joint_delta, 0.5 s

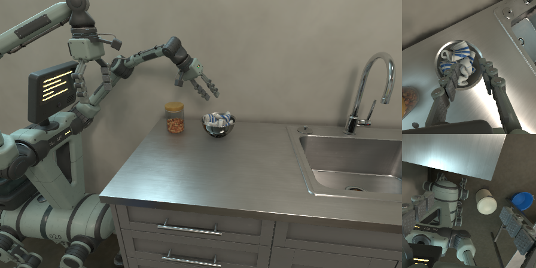R joints 167 15 -143 61 -22 115 -155, 448 -177 1191, 0 0 -100, 0 -100 0, 116. L joints 136 8 -124 47 106 -86 99, 739 160 1104, 53 31 -79, 82 -41 40, 39. Torso joints 188. Camera 862 -822 1406, -15 89 -44, 99 16 -2

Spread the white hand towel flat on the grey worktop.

R499499500499500501500500 L409543520456489536451497
